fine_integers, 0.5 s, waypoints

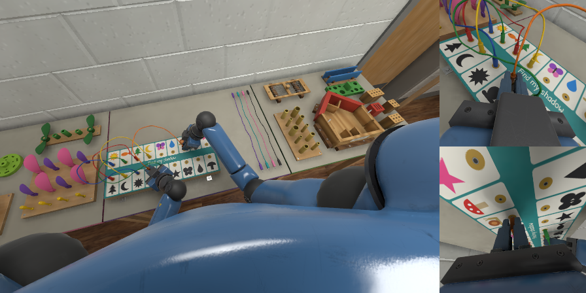R 476 73 71, 7 50 -86, -99 13 -1, 11. L 393 242 67, 64 58 -50, 67 -74 0, 11. Base. Camera 90 -14 769, 45 -9 -89, -20 -98 0
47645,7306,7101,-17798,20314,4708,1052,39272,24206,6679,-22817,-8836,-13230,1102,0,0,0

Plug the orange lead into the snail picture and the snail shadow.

47484,7375,5301,-17991,20531,4647,2,39235,24418,5432,-23012,-8920,-12786,4,-7,1,4
